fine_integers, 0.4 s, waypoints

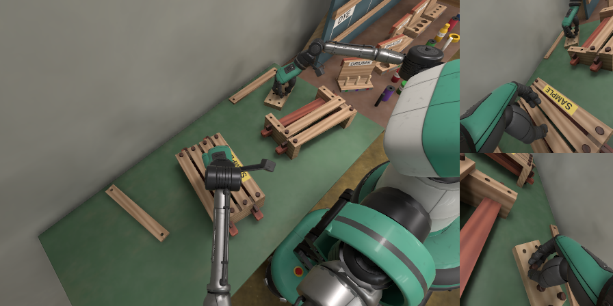R 587 -242 41, 0 -1 -100, 54 84 -1, 8, tips 15 34 125, 24 55 126, 6 59 126, -10 40 66, -22 40 60. L 430 226 188, 4 -4 -100, -85 53 -5, 42, tips 15 -18 124, 24 -75 126, 6 -75 125, -10 -40 66, -21 -39 60. Base. Camera 157 421 828, 41 -32 -85, -69 -72 -6
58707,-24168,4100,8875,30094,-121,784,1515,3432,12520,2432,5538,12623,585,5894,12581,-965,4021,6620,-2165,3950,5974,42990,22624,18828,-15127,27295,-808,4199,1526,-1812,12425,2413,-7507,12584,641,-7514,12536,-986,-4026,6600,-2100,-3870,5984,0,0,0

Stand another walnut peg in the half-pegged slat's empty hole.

58727,-24172,4343,8877,30097,-120,0,1609,4777,12003,2282,5045,12361,585,5448,12278,-965,4021,6320,-2050,3950,5641,42988,22623,18817,-15128,27296,-807,4204,1514,-1825,12425,2409,-7549,12583,638,-7520,12533,-997,-4037,6534,-2069,-3863,5992,3,3,1
